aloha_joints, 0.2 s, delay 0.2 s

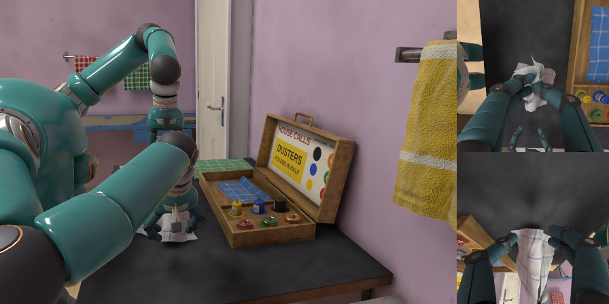R joints 46 82 -14 135 102 -74 -121, 359 -188 71, 0 48 -88, -100 0 0, 50, tips 0 -34 146, 12 33 147, -12 33 146. L joints 153 39 -99 110 -55 82 90, 359 8 180, -1 22 -98, 100 -1 -1, 0, tips 0 9 146, 12 -4 148, -12 -7 146. Torso joints 388. Base. Camera 313 -822 413, 25 94 -25, 97 -25 2
[2.666, 0.686, -1.729, 1.916, -0.955, 1.427, 1.564, 0.00, 0.000, 0.009, 0.146, 0.012, -0.004, 0.148, -0.012, -0.007, 0.146, 0.803, 1.439, -0.237, 2.358, 1.784, -1.295, -2.107, 0.39, 0.000, -0.034, 0.146, 0.012, 0.033, 0.147, -0.012, 0.033, 0.146, 0.388, 0.000, 0.000, 0.000]

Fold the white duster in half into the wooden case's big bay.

[2.666, 0.734, -1.731, 1.919, -0.961, 1.524, 1.529, 0.00, 0.000, 0.001, 0.143, 0.012, 0.004, 0.145, -0.012, -0.003, 0.145, 0.770, 1.363, -0.220, 2.324, 1.806, -1.220, -2.155, 0.40, 0.000, -0.034, 0.146, 0.012, 0.033, 0.147, -0.012, 0.033, 0.146, 0.389, 0.000, 0.000, 0.000]
